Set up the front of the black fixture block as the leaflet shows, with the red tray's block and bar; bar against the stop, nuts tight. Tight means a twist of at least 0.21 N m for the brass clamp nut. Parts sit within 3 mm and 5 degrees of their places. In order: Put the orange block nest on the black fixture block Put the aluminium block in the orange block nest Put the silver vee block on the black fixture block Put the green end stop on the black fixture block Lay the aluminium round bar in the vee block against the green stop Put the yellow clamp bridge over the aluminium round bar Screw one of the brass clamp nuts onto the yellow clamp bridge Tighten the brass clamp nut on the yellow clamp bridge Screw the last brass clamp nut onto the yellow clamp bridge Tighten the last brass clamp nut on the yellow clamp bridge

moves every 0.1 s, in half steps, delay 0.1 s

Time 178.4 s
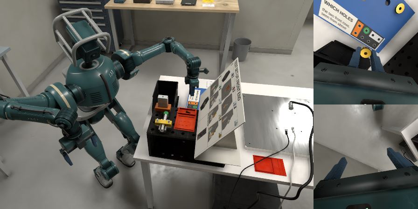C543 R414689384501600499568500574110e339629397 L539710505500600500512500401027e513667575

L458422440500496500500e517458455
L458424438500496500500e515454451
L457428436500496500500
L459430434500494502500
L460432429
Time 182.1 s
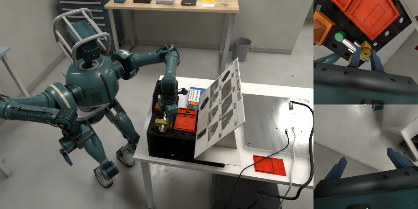C543 R414689384501600499568500574110e339629397 L505690430500600500510500400027e510645504

L500502500500604500500
L500502500500606500500e504508499
L500502500500604500500
L500502500500604502500
L500502500500606502500
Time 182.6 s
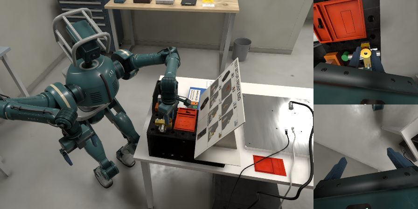C543 R414689384501600499568500574110e339629397 L505690430500600500423500436027e511648503

L500502500500606500500
L500502500500606500500
L498502500500606502500
L498502500500604502500
L498502500500604502500
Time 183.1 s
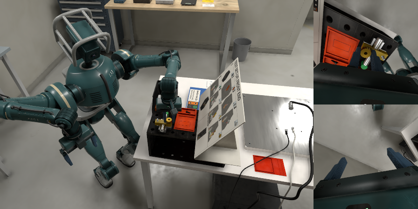C543 R414689384501600500568500574110e339629397 L505690430501600500402501520027e512651503

L500502500500606502500
L498502500500606502500e502506500
L498502500500604502500
L498502500500606502500
L498502500502606502500
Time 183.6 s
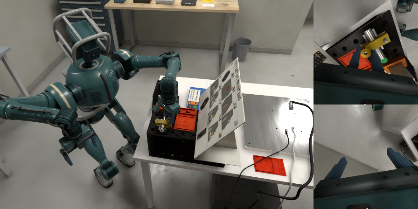C543 R414689384501600499568500574110e339629397 L505690430501600499462501593027e512654502

L498502500502606502500
L498502500500604502500
L500502500500606502500e498490502
L500502500502606502500
L500502500500604500500
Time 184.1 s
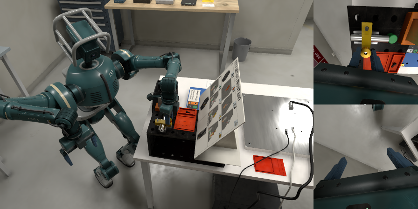C543 R414689385501600499568500574110e339629397 L505690430500600500557500582027e512654502

L500502500500604500500
L498502500502598500500e498500498
L498502500500562500500
hold
L500502500502504500500
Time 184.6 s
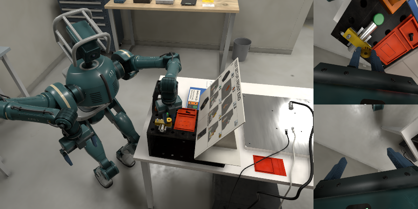C543 R414689384501600500568500574110e339629397 L505690430500600499595500530027e512654502

hold
hold
L500502500500496500515
L500502500500486500508
L500500500500450500500
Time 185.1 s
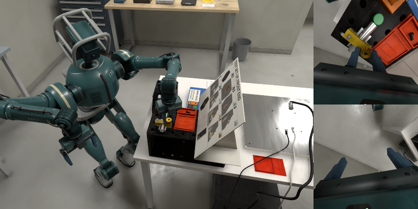C543 R414689384501600500568500574110e339629397 L505691430500600500593500537035e512655502

L500500500500412500500
L500500500500392500500
L500500500500388500500
L500498500500388498500
L500498500500388498500
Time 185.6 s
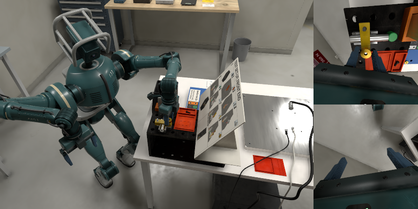C543 R414689384501600499568500574110e339629397 L505691430500600500529500596035e512653503

L500500500500388500500
L500500500500388500500
L500500500500390500500e496484503
L500500500500390500500
L500500500500388500500
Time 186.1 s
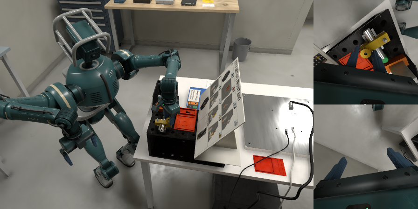C543 R414689384501600499568500574110e339629397 L505691430500600500432500573035e511650503

L502500500500388500500
L500500500500388498500
L500498500500388498500
L500498500500390500500e494482503
L500500500500390500500
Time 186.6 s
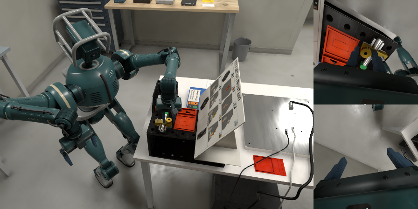C543 R414689384501600499568500574110e339629397 L505690430500600500405500468035e510646504

L500500500500388500500
L500500500500388500500
L502500500500390498500
L500498500500390498500
L500500500500390500500e490480502
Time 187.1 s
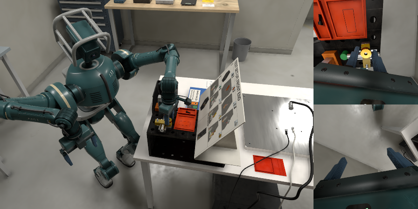C543 R414689384501600500568500574110e339629397 L505690430500600500470500405035e509643504

L500500500500388500500
L500500500500388500500
L500500502500388500500
L500500500500390500500
L500498500500396500465
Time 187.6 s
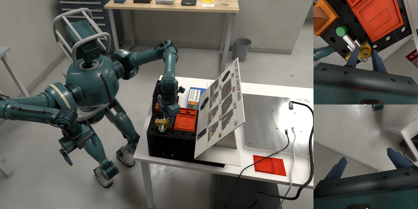C543 R414689384501600500568500574110e339629397 L505691430500600500567500426035e506638505

L500498500500438500500
L500500500500488500500
L500500500500542500500
L500500500500584500500
L500500500500602500500
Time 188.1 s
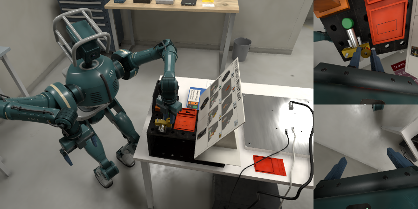C543 R414689384501600500568500574110e339629397 L505690430500600500564500423025e506638505

L500500500500604500500e506512499
L500500500500604500500
L500500500500604500500
L498500500500604502500
L498502500500604502500
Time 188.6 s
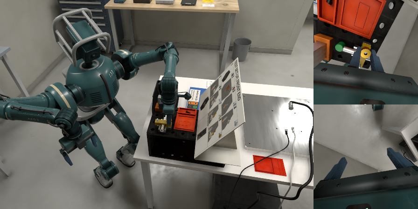C543 R414689384501600500568500574110e339629397 L505690430500600500472500404025e508642504

L498502502500604500500
L498502502502604502500
L498502502502604502500
L498502502502604500500e504508497
L500502502502604500500
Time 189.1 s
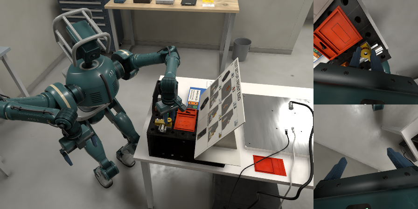C543 R414689384501600500568500574110e339629397 L505690430500600500405500469025e510646504

L500502502500604502500
L500502502502604502500
L500502502502604500500
L500502502500604500500
L500502502500604502500
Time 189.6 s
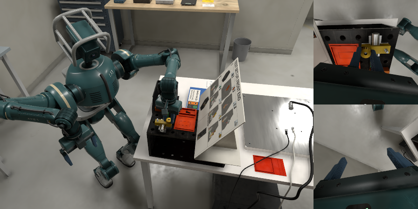C543 R414689384501600500568500574110e339629397 L505690430500600499427501568025e511650503

L500502502502606502500
L500502502502606500500e500504498
L500502502500604500500
L500502500500602502500
L500502500502604502500
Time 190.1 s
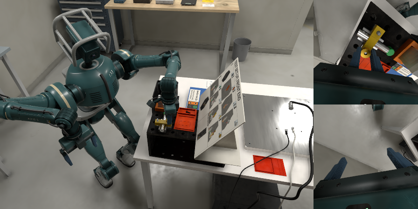C543 R414689384501600500568500574110e339629397 L505690430500600499506501600025e512652503

L500502500500604500500
L500502500500604500500
L500502500502604502500
L500502500502604502500
L500502500500598500500
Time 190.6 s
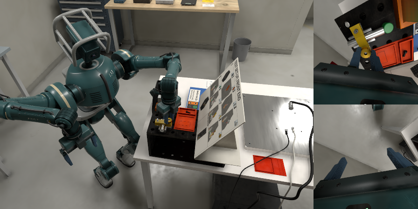C543 R414689384501600499568500574110e339629397 L505690430500600500586500551025e512655502

L500502498500562500500
hold
L500502498500504500500
hold
hold
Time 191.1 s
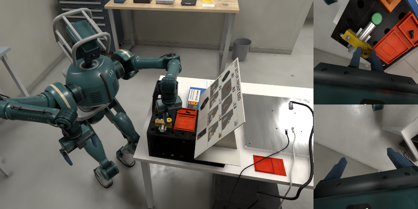C543 R414689385501600499568500574110e339629397 L505690430500600500597500525025e513656502

L500502498502496500514
L500502498502488500510
L500500500500450500500e498490502
L500498500500410500500
L500498500500392500500
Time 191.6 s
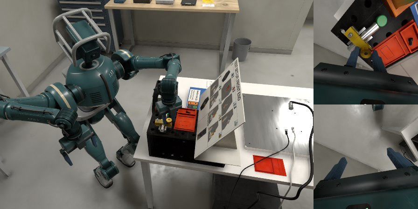C543 R414689385501600500568500574110e339629397 L505691430500600500575500566035e512654502

L500500500500390498500
L500500500500388498500
L500500500500388500500
L500500500500388500500
L500500500500390498500e497484507
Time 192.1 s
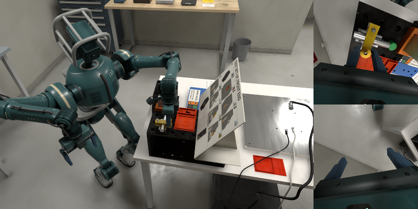C543 R414689384501600499568500574110e339629397 L505691430500600500491500600035e512653502

L500500500500390498500
L500498500500388500500
L500500500500388500500
L500500500500388498500
L500500500500388498500
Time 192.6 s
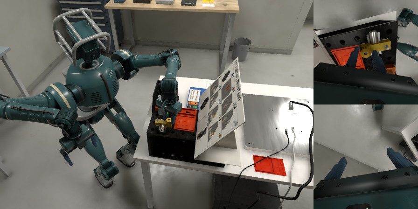C543 R414689384501600499568500574110e339629397 L505691430500600500405500533035e511649503

L500500500500390500500
L500500500500390500500e495482505
L500500500500388498500
L500500500500388498500
L500500500500390500500
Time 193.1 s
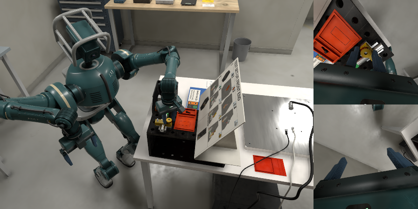C543 R414689384501600499568500574110e339629397 L505691430500600500424500435035e510645504

L500500500500390500500
L500498500500388498500
L500500500500388498500
L500500500500390500500e490480504
L500500500500390500500
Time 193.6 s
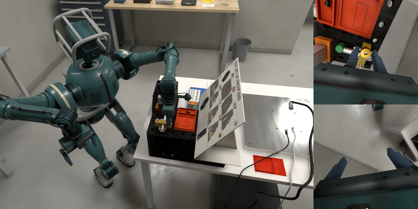C543 R414689384501600500568500574110e339629397 L505691430500600500517500402035e508641504

L502498500500390500500
L502500500500388500500
L500500502500396498465
L500500502500438498500
L500500500500488500500
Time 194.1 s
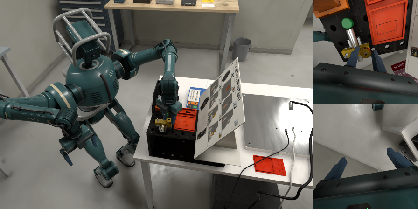C543 R414689384501600500568500574110e339629397 L505691430500600500582500443026e506637505

L500500500500546502500
L500500500500590502500
L500502500500608500500
L498502500500610500500
L498502500500612502500e506514497
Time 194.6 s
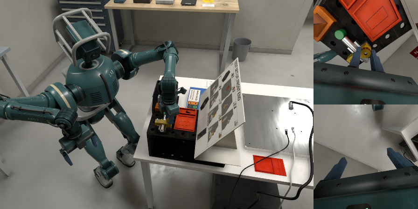C543 R414689384501600500568500574110e339629397 L505691430500600499511499401025e508641505

L498502500502612502500
L498502500502612502500
L498502502502612502500
L498502502502612502500
L498502502502612502500
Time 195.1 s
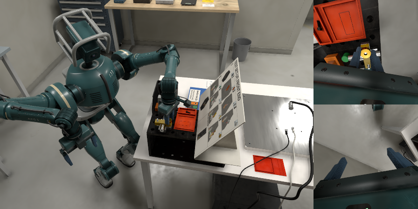C543 R414689384501600500568500574110e339629397 L505691430500600499426500433025e510645504

L498502502502612500500
L498502502502612500500
L500502502502610502500e502506498
L500502502502610502500
L500502502502612500500
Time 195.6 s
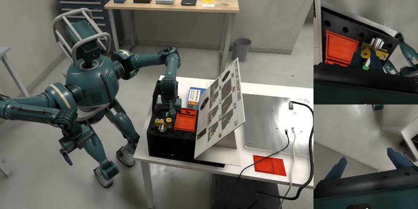C543 R414689384501600499568500574110e339629397 L505691430500600500404500529025e511648503

L500502502500612500500
L500502502500612500500
L500502502500612500500
L500502502500612500500
L502502500500610502500
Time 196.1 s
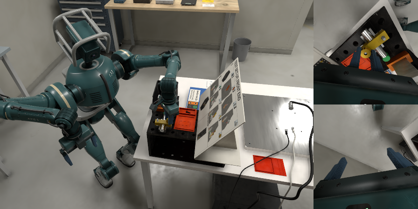C543 R414689384501600500568500574110e339629397 L505691430500600500478501598025e512652503

L502502500500610502500
L502502500500612500500
L500502500500612500500e500502498
L500502500500612500500
L500502500500610500500
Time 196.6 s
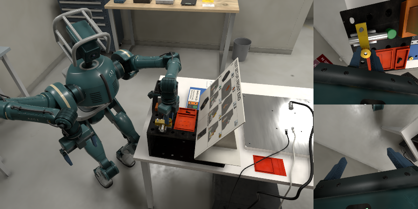C543 R414689385501600500568500574110e339629397 L505691430500600500573500568025e512654503

L500502498500604502500
L500502498502566500500
L500502498500524500500
hold
hold
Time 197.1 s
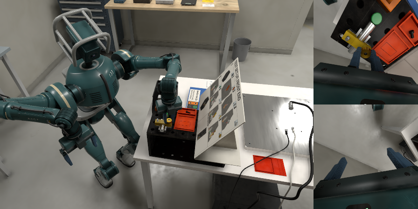C543 R414689385501600499568500574110e339629397 L505691430500600500597500525025e513656502

L500502498502498500515
L500502498502488500510
L500502500500450500500
L500500502500410500500
L500498500500392500500
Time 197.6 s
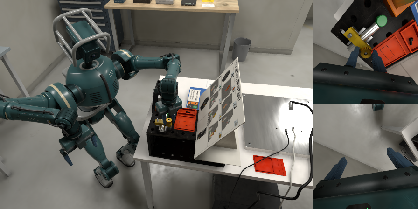C543 R414689385501600499568500574110e339629397 L505691430500600500576500565035e512655502

L500498498500388498500
L500500500500388498500
L500500500500390500500e499488506
L500500500500390500500
L500500500500388500500
